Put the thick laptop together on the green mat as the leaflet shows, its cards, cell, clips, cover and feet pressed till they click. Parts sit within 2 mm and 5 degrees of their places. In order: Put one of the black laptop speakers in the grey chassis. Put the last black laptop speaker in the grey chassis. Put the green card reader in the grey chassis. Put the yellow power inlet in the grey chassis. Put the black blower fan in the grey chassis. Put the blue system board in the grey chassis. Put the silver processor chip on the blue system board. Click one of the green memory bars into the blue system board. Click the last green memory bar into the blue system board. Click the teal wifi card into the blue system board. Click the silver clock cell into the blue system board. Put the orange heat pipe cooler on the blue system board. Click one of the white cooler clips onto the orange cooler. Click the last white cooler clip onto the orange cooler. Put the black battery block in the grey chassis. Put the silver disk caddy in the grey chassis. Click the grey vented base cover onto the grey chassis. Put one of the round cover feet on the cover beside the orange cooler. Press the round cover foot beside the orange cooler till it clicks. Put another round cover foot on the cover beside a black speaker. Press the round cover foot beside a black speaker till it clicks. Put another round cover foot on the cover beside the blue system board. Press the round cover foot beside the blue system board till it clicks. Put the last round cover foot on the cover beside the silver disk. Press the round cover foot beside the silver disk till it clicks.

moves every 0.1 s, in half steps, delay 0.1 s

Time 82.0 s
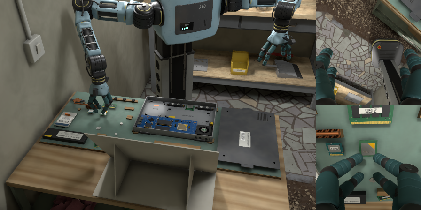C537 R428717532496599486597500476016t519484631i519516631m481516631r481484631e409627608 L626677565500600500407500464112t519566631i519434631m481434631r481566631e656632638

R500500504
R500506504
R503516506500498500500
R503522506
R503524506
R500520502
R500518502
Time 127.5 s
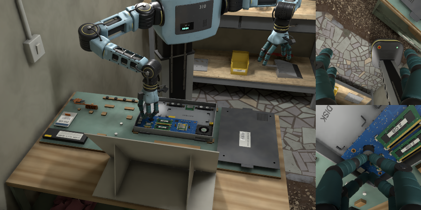C537 R481717517488599493552500415002t518491631i519509631m481506630r481494630e422641561 L626677565500600500407500464112t519566631i519434631m481434631r481566631e656632638

R498506504500500500500
hold
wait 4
R496500500
hold
hold
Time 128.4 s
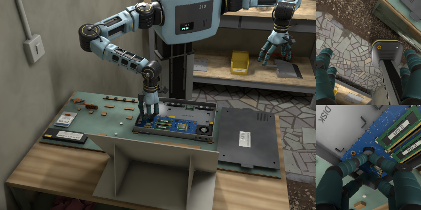C537 R481718517488599493552500415002t518491631i519509631m481506630r481494630e422642561 L626677565500600500407500464112t519566631i519434631m481434631r481566631e656632638

R498502502
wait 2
R500506504
R502510504
R500512502
R500512502
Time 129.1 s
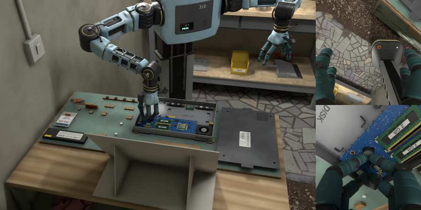C537 R481718517488599493552500415002t518491631i519509631m481506630r481494630e422642560 L626677565500600500407500464112t519566631i519434631m481434631r481566631e656632638

R500512502
R498514504
R498518504
R498524504
R498526504
